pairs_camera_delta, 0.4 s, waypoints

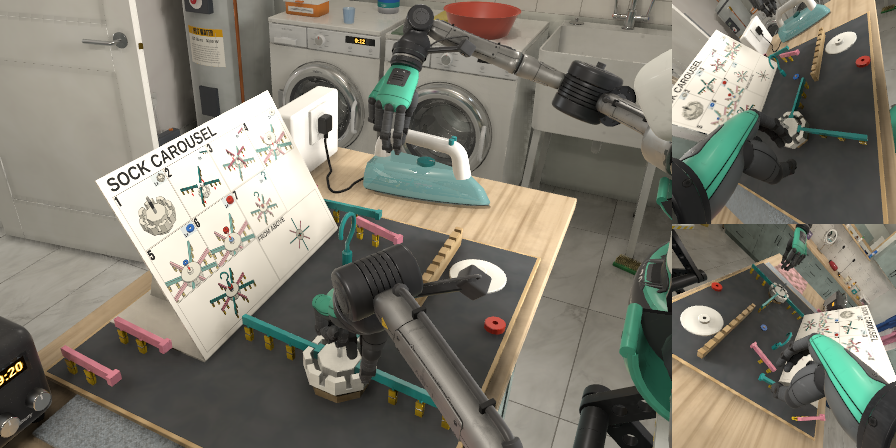R 115 -153 1136, -3 85 52, -43 46 -78, 25, tips 15 27 124, 24 67 125, 6 67 126, -10 40 66, -21 39 59. L 31 163 726, -1 85 52, 17 51 -84, 25, tips 15 -27 124, 24 -66 126, 7 -67 125, -10 -40 66, -21 -39 60. Base. Camera 648, 0 -86 -52

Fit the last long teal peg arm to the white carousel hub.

R: position x=+16 y=-22 z=+25 rotation rx=-0.4 ry=+0.5 rz=-0.8 grip=+1 thumb thumb_x=+0 thumb_y=+0 thumb_z=+0 index index_x=+0 index_y=+0 index_z=+0 middle middle_x=+0 middle_y=+0 middle_z=+0 ring ring_x=+0 ring_y=+0 ring_z=-1 little little_x=+0 little_y=+0 little_z=+0 | L: position x=+0 y=+1 z=+0 rotation rx=-0.1 ry=+0.0 rz=+0.0 grip=+1 thumb thumb_x=+0 thumb_y=-1 thumb_z=+0 middle middle_x=+0 middle_y=+0 middle_z=+0 ring ring_x=+0 ring_y=+0 ring_z=-1 little little_x=+0 little_y=+0 little_z=+0 | base forward=+0 left=+0 turn_left=+0.0
